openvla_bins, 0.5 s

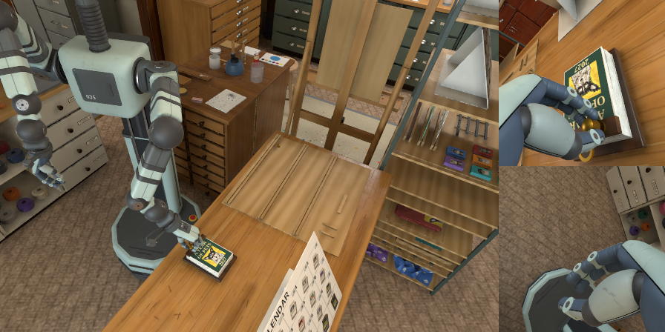R -611 51 1024, 47 68 56, -87 24 44, 14, tips 12 25 105, 20 52 105, 6 52 105, -8 34 55. L -201 279 1097, -4 71 70, -100 -9 3, 10, tips 13 -27 104, 20 -49 105, 5 -52 105, -8 -36 47. Base. Camera 1048, 4 -71 -71

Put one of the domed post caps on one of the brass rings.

128 128 128 128 128 128 47 128 128 128 128 128 128 128 128 128 128 128 128 128 128 128 128 128 128 79 128 134 128 128 120 128 128 122 128 128 130 133 128 128 128
